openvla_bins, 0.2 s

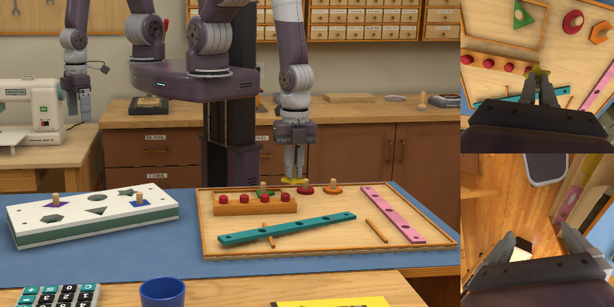R -461 -120 1663, 0 96 27, 59 22 -77, 94. L 152 43 1308, 1 96 27, 99 -4 11, 14. Base. Camera 501, 0 -96 -27

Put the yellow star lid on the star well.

128 128 128 128 128 128 255 94 132 111 129 140 131 0 128 128 128
